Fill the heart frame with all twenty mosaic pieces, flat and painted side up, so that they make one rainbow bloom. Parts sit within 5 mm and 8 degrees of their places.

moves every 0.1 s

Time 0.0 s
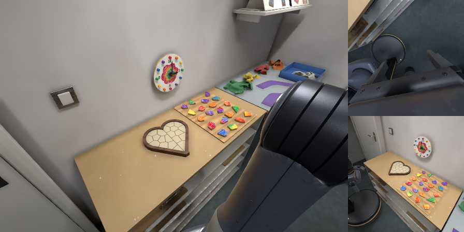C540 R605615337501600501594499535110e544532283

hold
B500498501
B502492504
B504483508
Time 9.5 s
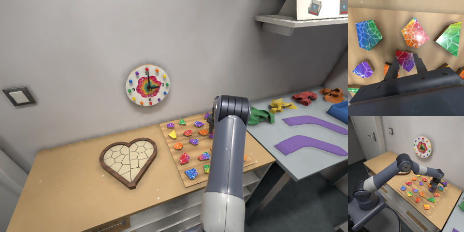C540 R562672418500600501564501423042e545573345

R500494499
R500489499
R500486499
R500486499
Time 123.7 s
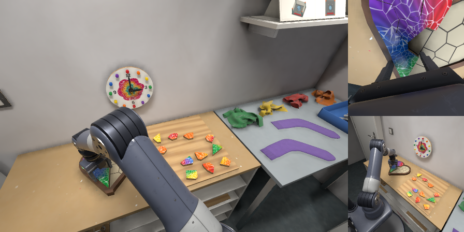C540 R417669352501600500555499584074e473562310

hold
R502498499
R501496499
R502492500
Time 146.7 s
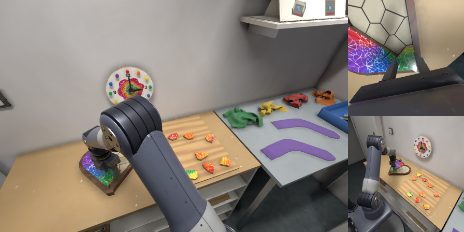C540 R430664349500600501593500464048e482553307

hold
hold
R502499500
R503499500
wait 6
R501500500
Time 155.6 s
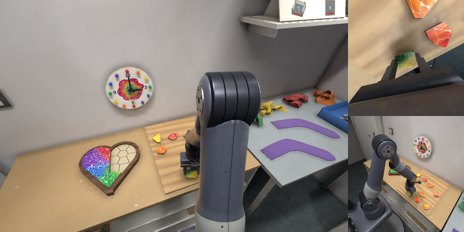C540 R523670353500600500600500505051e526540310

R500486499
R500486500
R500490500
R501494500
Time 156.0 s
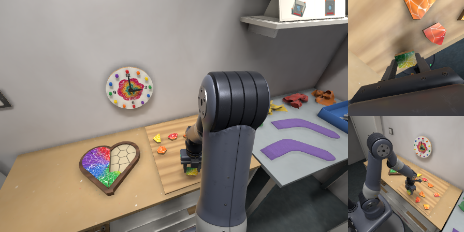C540 R522665353500600500600500505051e526537305

hold
hold
hold
R495498500500497500500
R489496500500494500500
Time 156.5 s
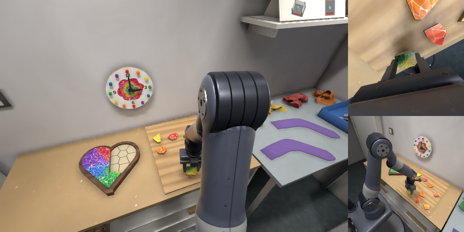C540 R521664353500600500600500508051e526537304

R477493501500487500500
R464491503500480500500
R451493504500474500500
R443496504500470501500
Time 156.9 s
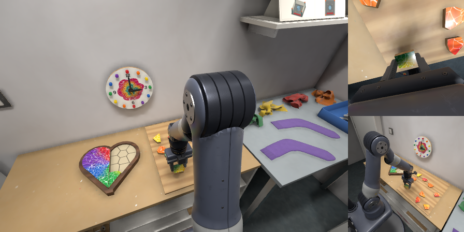C540 R503661355501600500592499540051e519537303

R438498505500467501500
R438500505500466501500
R437500505500466501500
R436500505500466501500
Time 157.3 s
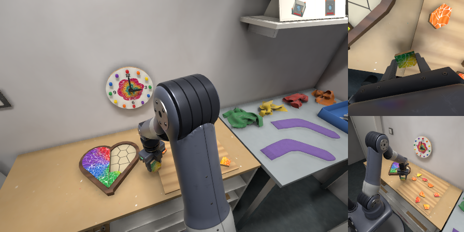C540 R475660356501600500560499580051e507541306

R438500505500466501500
R437500505500466501500
R440500505500467501500
R444501505499468501500
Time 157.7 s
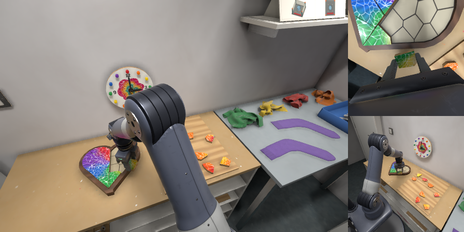C540 R451661358501600500519500598051e493547309

R451502505500472501500
R457504504500476501500
R467505502500481501500
R477505501500486501500
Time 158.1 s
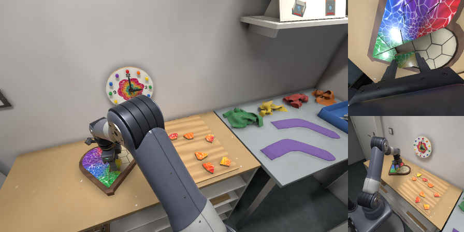C540 R431663360500600500479500598051e482556312

R486504501500491500500
R493503501500495500500
hold
hold
hold
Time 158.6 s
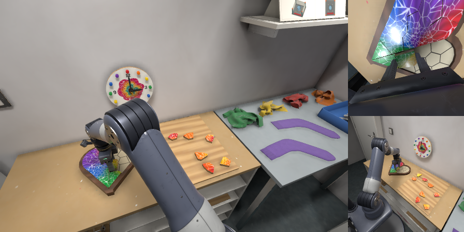C540 R427664360500600500472500596051e479558313

hold
hold
R502498499
hold
R502499499
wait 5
R501499500
R501500500
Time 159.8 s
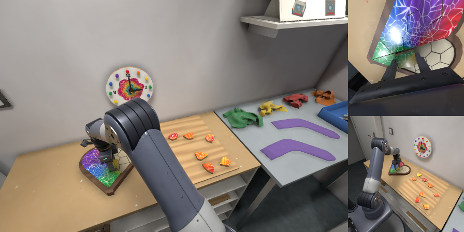C540 R428664360500600500472500596051e480558313

R501502500
R501504500
R501506500
R501506500
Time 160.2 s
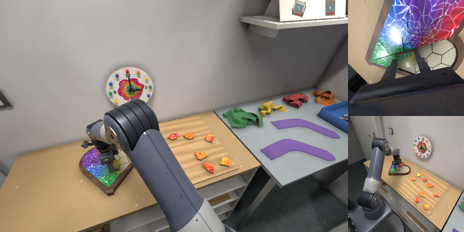C540 R428666360500600500472500596051e479559314

R501505500
R501504499
R501502498
R500500497
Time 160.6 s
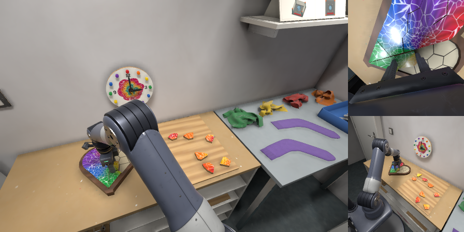C540 R427668360500600500473500596051e478560314

hold
hold
R501499499
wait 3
R501499500500500500510
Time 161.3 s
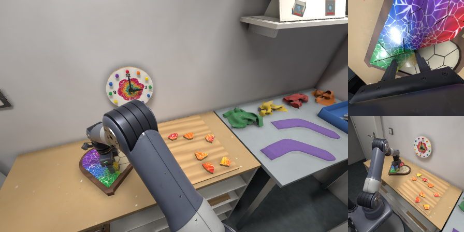C540 R427668359500600500473500596051e478560314

R501499500500500500506
hold
hold
R501498499
R501496499
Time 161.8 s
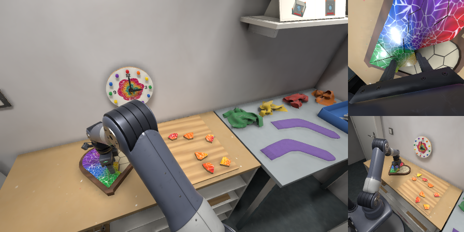C540 R427668359500600500473500596057e478560314

R503493501500502500500
R505488504500504500500
R511487511501510500500
R519491519501518500500
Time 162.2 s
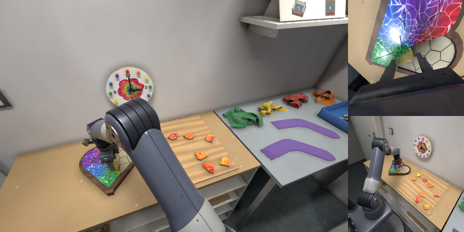C540 R429664362500600500480500598057e480558314

R528494527500526500500
R534497534500531500500
R537498538500535500500
R537499539500536500500
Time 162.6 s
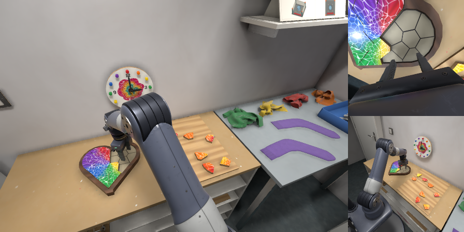C540 R443662376500600500525500597057e487558321

R539500540501537500500
R539500539501537500500
R538499538501536500500
R536499537500535500500
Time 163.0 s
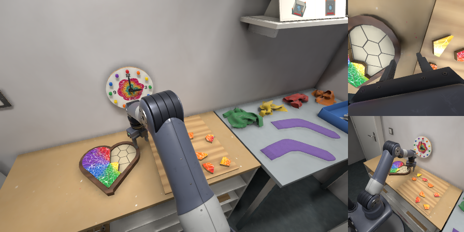C540 R459663394500600500573500568057e495562330

R533500533500533500500
R528502528500529500500
R523504524501524499500
R518505518501518499500
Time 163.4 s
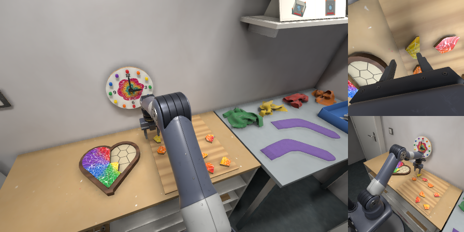C540 R471663406500600500594500533057e500568337

R512505511501512500500
R507503506500507500500
R503501503500503500500
R502500501
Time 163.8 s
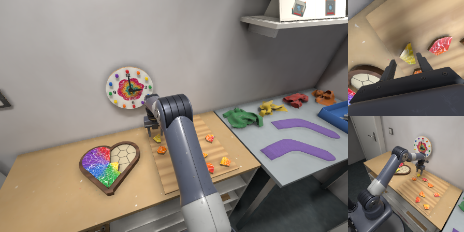C540 R475665411500600500599500517057e502570340

hold
hold
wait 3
R499499499
hold
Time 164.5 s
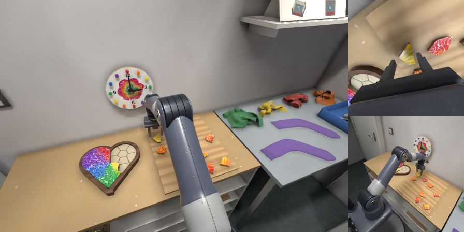C540 R475665411500600500599500517057e502570340

R500500499
hold
hold
R501499499
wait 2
R501500499
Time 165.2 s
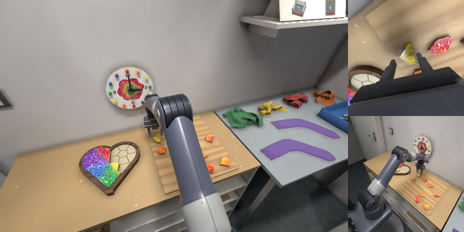C540 R475665411500600500599500517057e502570340

R501501498
R502503498
R502505498
R501508498
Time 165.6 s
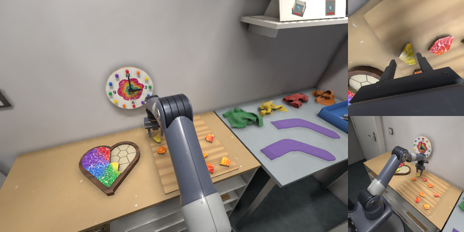C540 R475667410500600500599500517057e502570340

R501509499
R501507499
R501506499
R500504499
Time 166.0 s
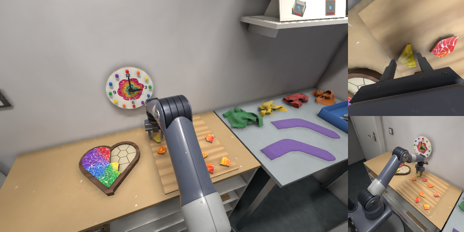C540 R475671410500600500599500517057e501572341

R500502500
hold
R501500499
R501499499500500500460
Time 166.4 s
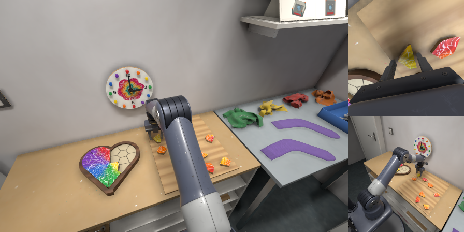C540 R475672410500600500599500517057e501572341

R501499499500500500460
R501499499500500500460
R500499499500500500460
R500499500500500500490
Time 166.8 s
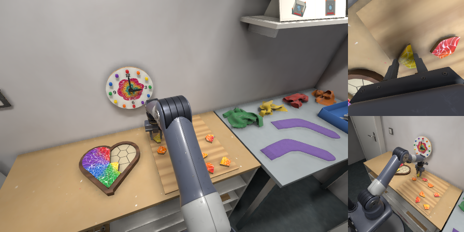C540 R475672410500600500599500517043e501572341

R501500500500500500490
R501499499500500501490
R501498499
R501496499
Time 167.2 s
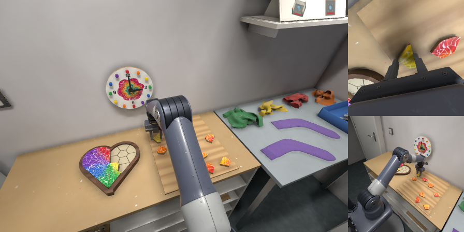C540 R475671410500600500598500517042e502572341

R501491499
R500487499
R500486500
R500487500
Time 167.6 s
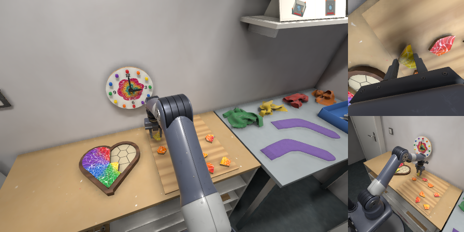C540 R475668410500600500599500517042e502570340

R501490500
R501494500
hold
hold
hold
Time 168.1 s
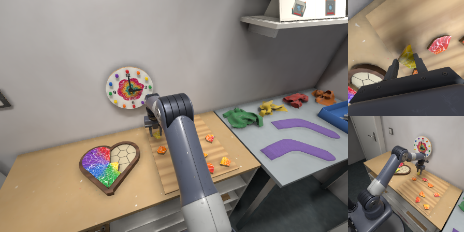C540 R475664410500600500598500517042e502569339

R498497496500501500500
R494495491500503500500
R487492482501506500500
R480490473500509499500
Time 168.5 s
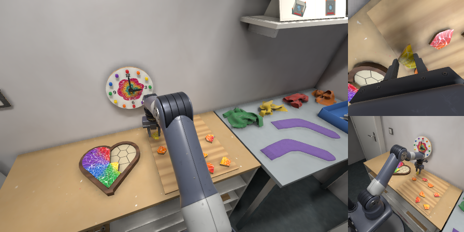C540 R472663406500600500599500512042e501566336

R472492464500513499500
R467496459500515500500
R465497456500516500500
R466498456500516500500
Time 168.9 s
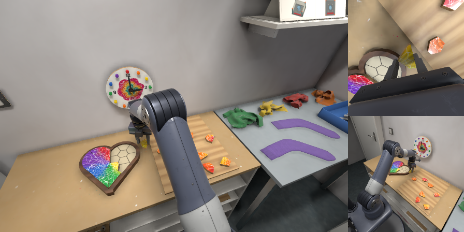C540 R460661392500600500600500494042e495559326

R467499457500516500500
R469499460500515501500
R471501463500514501500
R476503469500512500500
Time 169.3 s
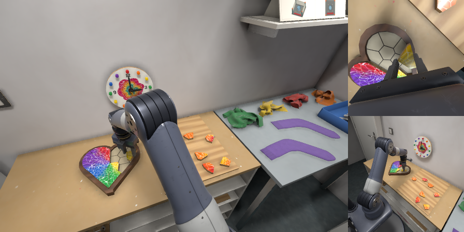C540 R444661372500600501595500468042e489555317

R482504476499509500500
R487505482500507500500
R493505490500504501500
R496502494500502501500
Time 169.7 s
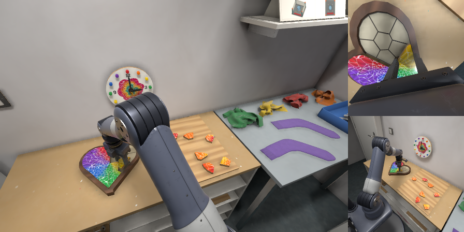C540 R438663363500600500591500458042e485555314

hold
R501499499
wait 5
R501499500
hold
